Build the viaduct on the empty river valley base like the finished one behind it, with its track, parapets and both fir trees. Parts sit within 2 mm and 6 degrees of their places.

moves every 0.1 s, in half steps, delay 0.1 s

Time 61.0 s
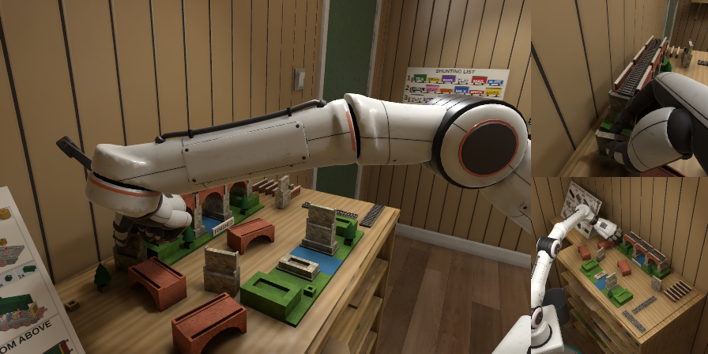C519 R434585399448581528543496590000t521554677i527583678m505562605r486557594l470555585e560523349

R502482499t501510497m502500495r500500496l501501496
R504466500t502510497i499490497m502500495r500500496l501501496
R504438500498502501500r500500496
R506416499m501500496r500501496l500501497
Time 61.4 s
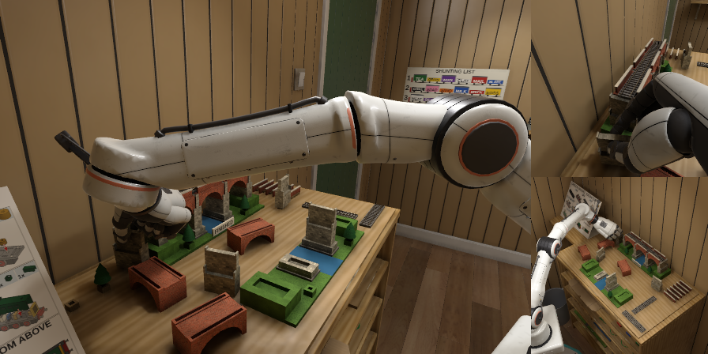C519 R434581399448581528543496590000t520555676i526581677m507562599r486557588l470556580e560523349

R525400492497504499500i500491497m501500496r499501496l500501497
R551402484496504500500i501491497m500500497
R576428476496504500500i499491497m501500496r499501496l500501497
R593460474496504500500
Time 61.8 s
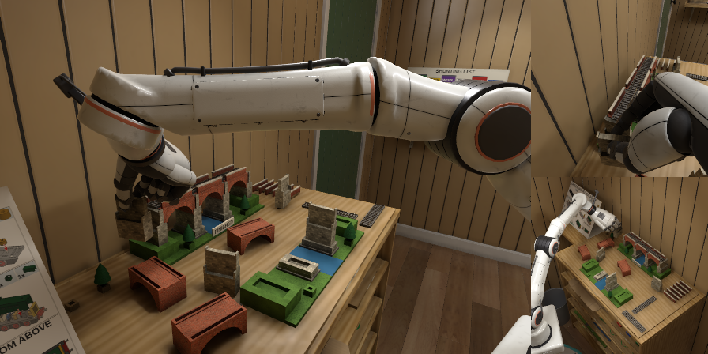C519 R439562397449581527545499589000t520555676i525581678m509561594r486558584l470557576e565517348

R605480469496504500500m501501497r500501497l500501497
R616488465497506499500i501490497m500502498r500502498l500501498
R623492461497506499500
R621494462496506498500
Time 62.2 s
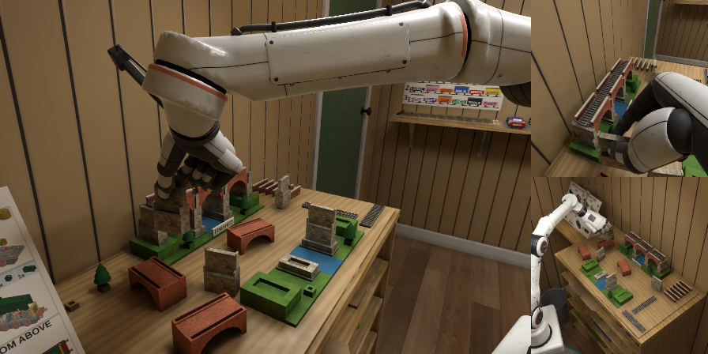C519 R461556391448581526548502588000t519555676i523581677m509563591r486559580l469559573e586499347

R624496463494506497500t503510497m500501499r499502499
R622498464
R618512464496506498500
R614530466495508499500
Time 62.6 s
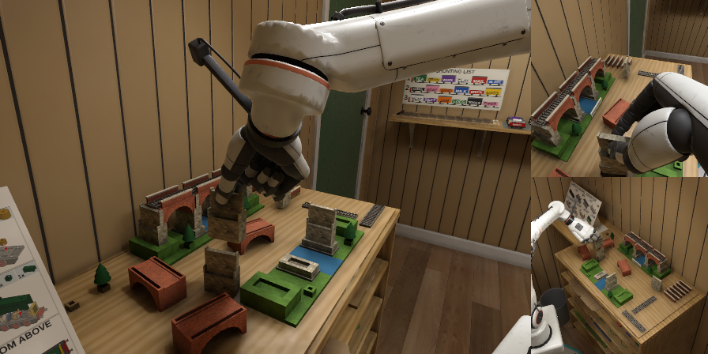C519 R488555382448582526550504587000t519555676i523581678m509564589r485561579l469559572e610489346

R583554475494506497500
R541574488495504496500
R512576497t502510496i502490496
R504552502496502498500
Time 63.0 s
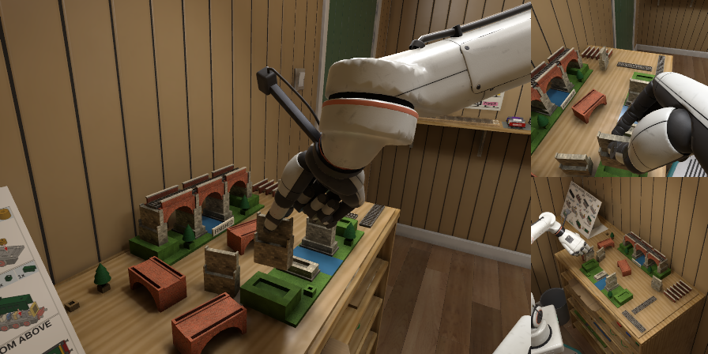C519 R505566377449582525553507584000t519555676i523581678m509564589r485561579l469559572e622487347

R504524502497502499500
hold
hold
hold
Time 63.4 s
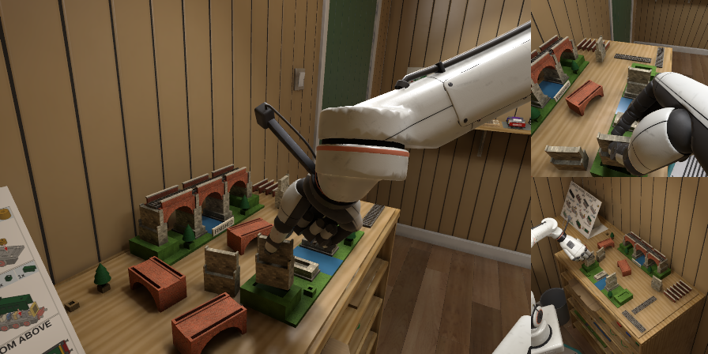C519 R505574377450583525554508584000t519554675i523580677m509564589r485561579l469559572e619487346

R502498499498506504500
R502498499497512506500
R502498499497516506500
R500498500497514506500
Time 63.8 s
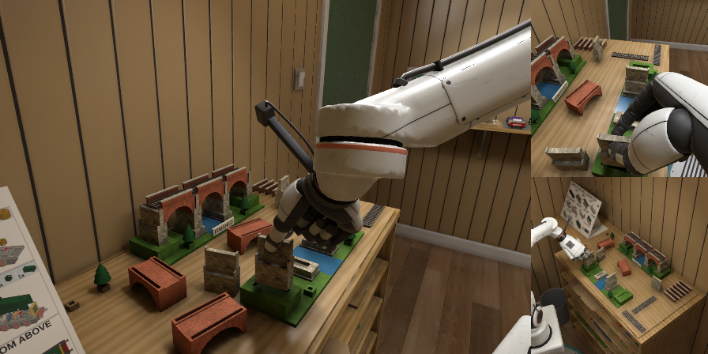C519 R505574377449582526558510581000t519554675i523580677m509564589r485561579l469559572e619487346

R501498502499508505500
Rt501511497i501491497
hold
hold
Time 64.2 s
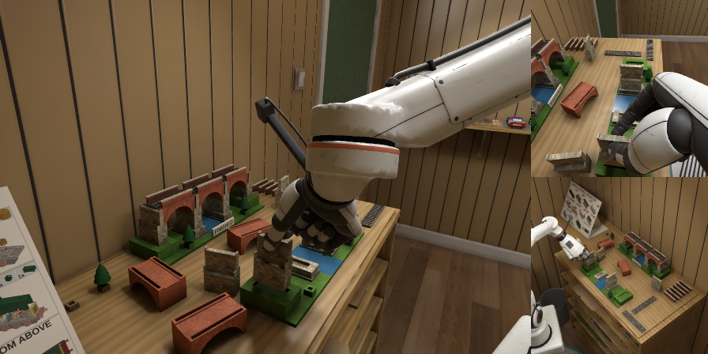C519 R505573377448581529563513577000t518555675i523580677m509564589r485561579l469559572e617487346

hold
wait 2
R500498500
hold
hold
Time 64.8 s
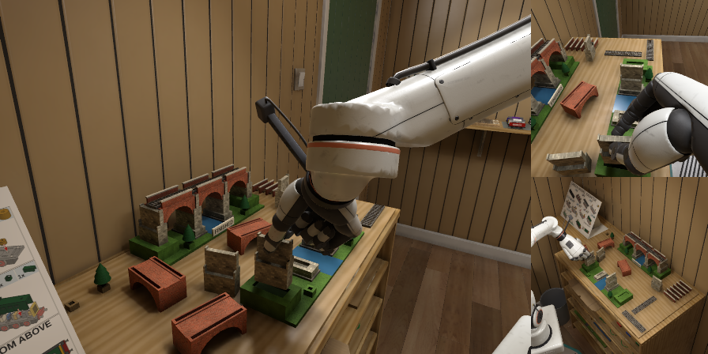C519 R505573377448581528563513577000t517555676i523580677m509564589r485561579l469559572e617487346

hold
R503502501499504503500
R503504501500508504500
R503506501502508503500
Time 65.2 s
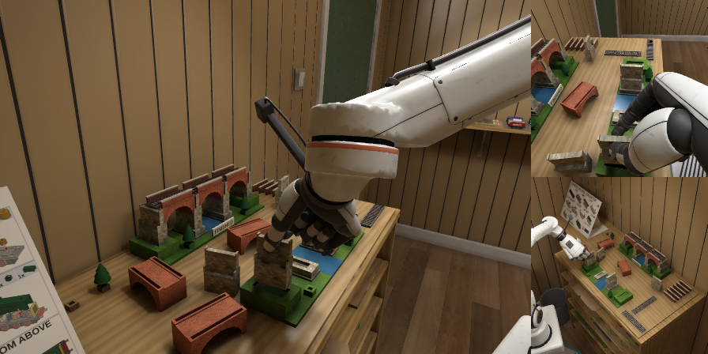C519 R505574377448580529563514576000t517555676i523580677m509564589r485561579l469559572e617488346

R503506501502506503500
R503506501
R501506502
R500504504
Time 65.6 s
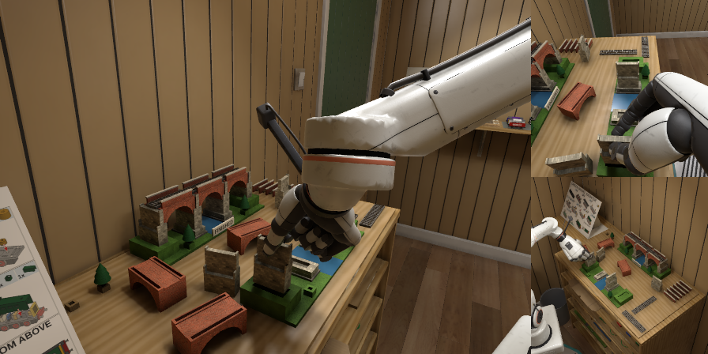C519 R505575377448579532566514573000t517555676i523580677m509564589r485561579l469559572e615488346

R501502506500502500500
R500504500506502499500
R499506491512500497500
R499508487515500498500
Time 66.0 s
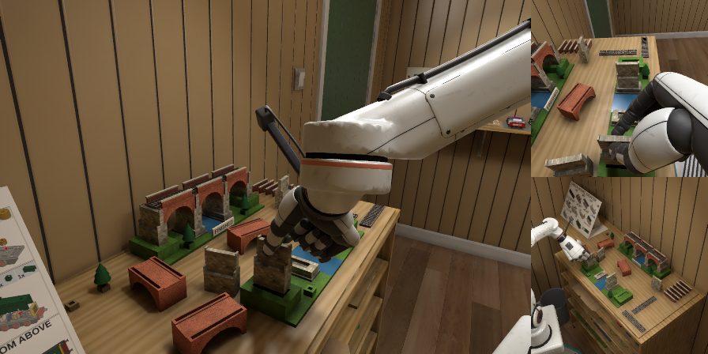C519 R505576377448578534567513573000t517555676i523580677m509564589r485561579l469559572e614488345

R500510488512500497500
R502512492508500498500
R502512496
R504510500502500499500
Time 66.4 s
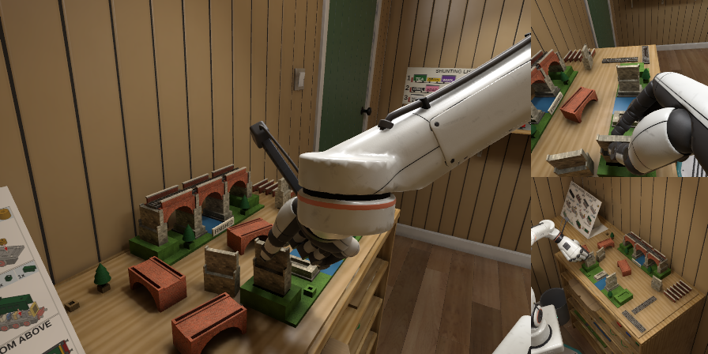C519 R504577375449576541567505574000t518555676i523580677m509564589r485561579l469559572e610489343

hold
hold
R504498502
R504490502
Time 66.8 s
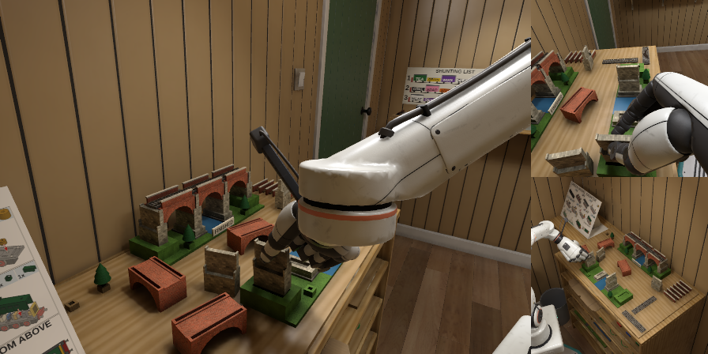C519 R504577375449575542567504574000t519554676i523580677m509564589r485561579l469559572e609489343

R503482501
R502476499
R503476501
R501482502
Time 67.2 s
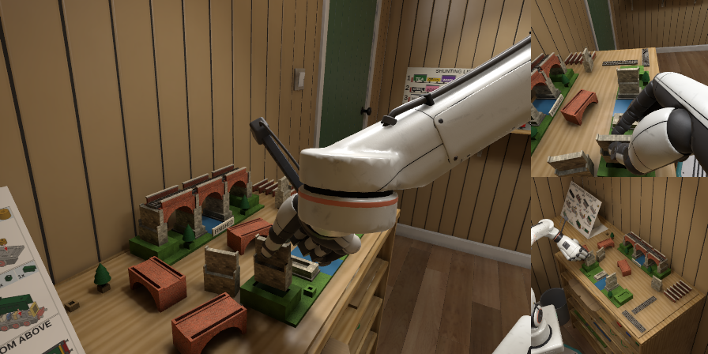C519 R504574375449576541567504574000t518555676i523580677m509564589r485561579l469559572e611489343

R501488502
hold
hold
hold
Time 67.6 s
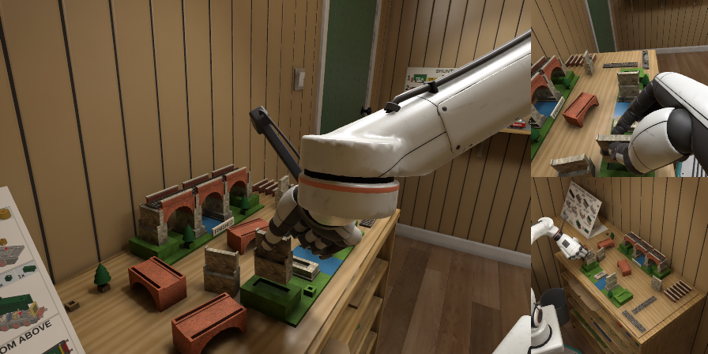C519 R504572375449576541567504574000t518555676i523580677m509564589r485561579l469559572e612489344

R504502502498502504500
R505504504492502507500
R507506508488500511500
R508506509486500512500
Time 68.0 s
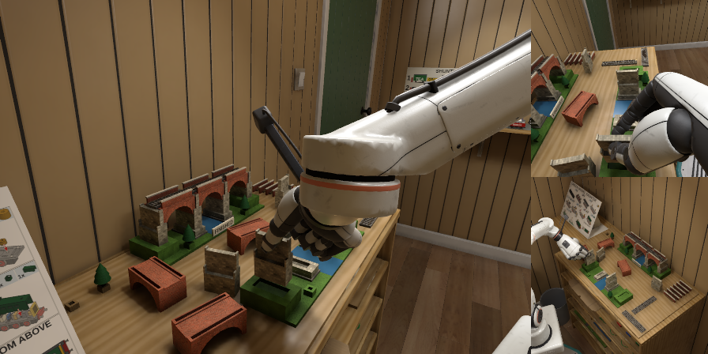C519 R504572375448575540567508573000t518555676i523580677m509564589r485561579l469559572e613488344

R507506508487500510500
R507504505491500508500
hold
R504498502498500501500t501510497
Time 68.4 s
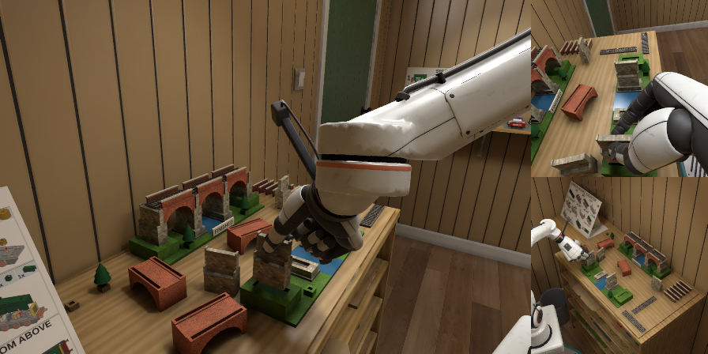C519 R505574376441574534566520572000t518555676i523580677m509564589r485561579l469559572e618487346

hold
hold
R503504501497504499500
R501510502494506501500
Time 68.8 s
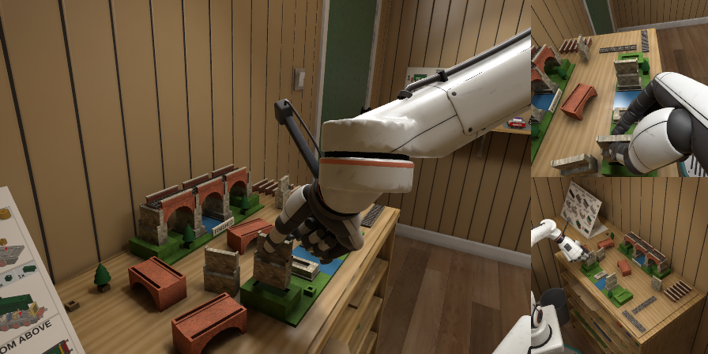C519 R505574377441574533566521572000t517555676i523580677m509564589r485561579l469559572e619487346

R501510502
R501508502
R502504503
R501502506
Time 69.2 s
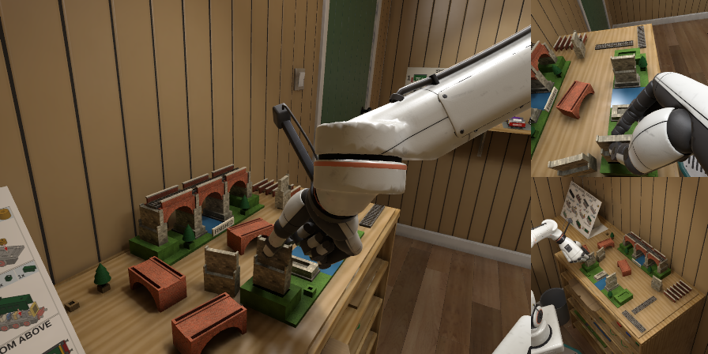C519 R505577377442574533568523570000t517555676i523580677m509564589r485561579l469559572e617487346

R500504500506500499500
R499506491512500497500
R499508487514500496500
R501510490512500497500
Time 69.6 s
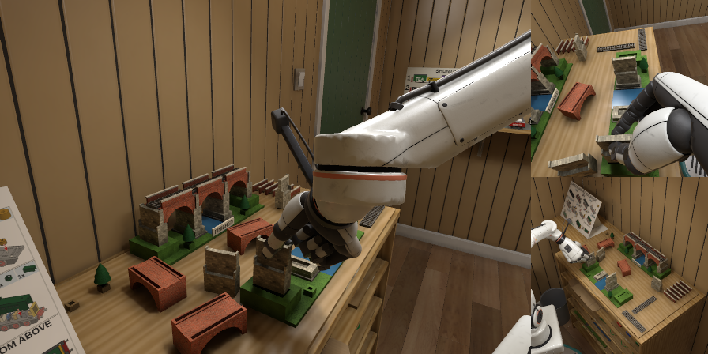C519 R505577376442573536568519571000t517555676i523580677m509564589r485561579l469559572e615488345

R502510492509500499500
R502512496506502499500
hold
hold
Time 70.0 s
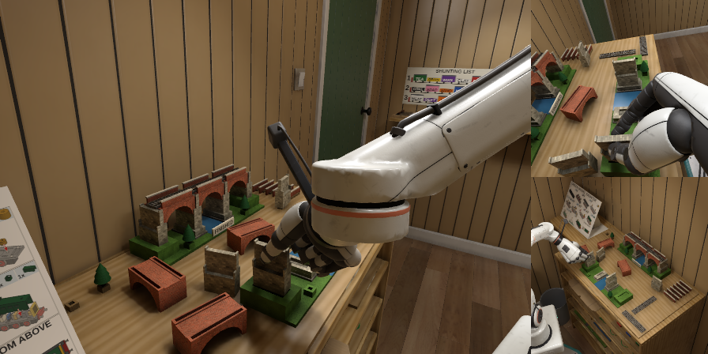C519 R504578375443571541568513572000t518554676i523580677m509564589r485561579l469559572e612489344

hold
R505494501
R504484500
R503474501
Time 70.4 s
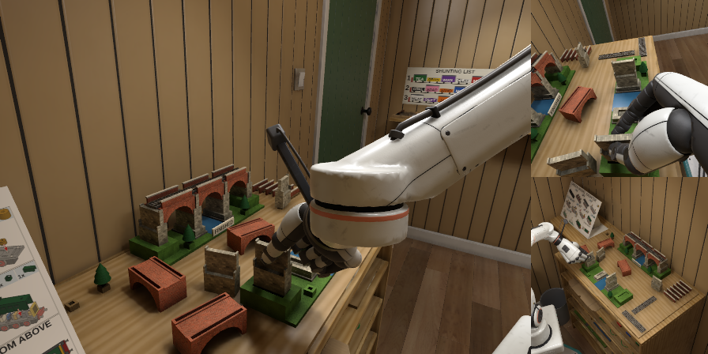C519 R505578375444571542569512571000t517554676i523580677m509564589r485561579l469559572e612489344

R500470500
R501472502
R501476502
R501484502
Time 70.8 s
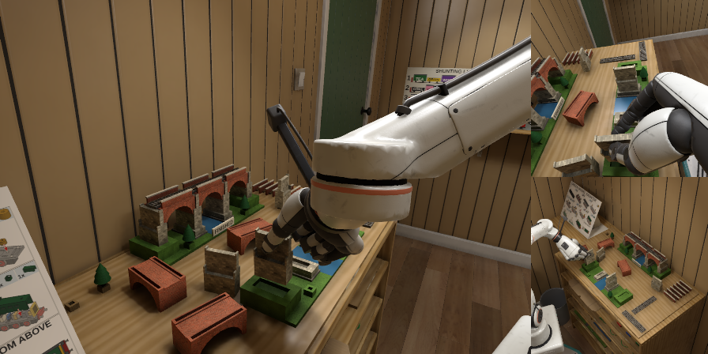C519 R505572375444571542569513572000t517554676i523580677m509564589r485561579l469559572e614488344

hold
hold
hold
R503504501498502501500
R503512501497502502500
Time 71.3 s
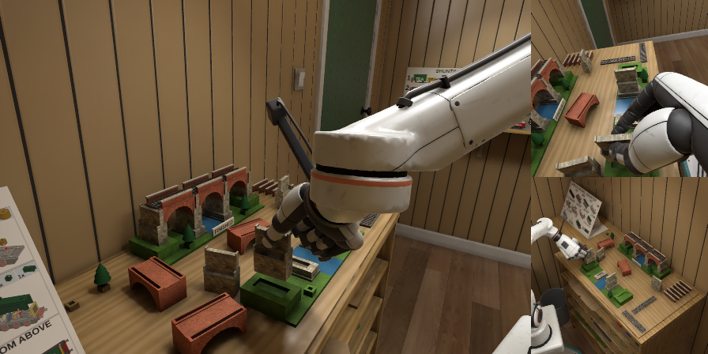C519 R504571375444571542569513571000t517554676i523580677m509564589r485561579l469559572e614488344

R501518502495504503500
R501520502495506503500
R501518502495506503500
R501514502497504502500
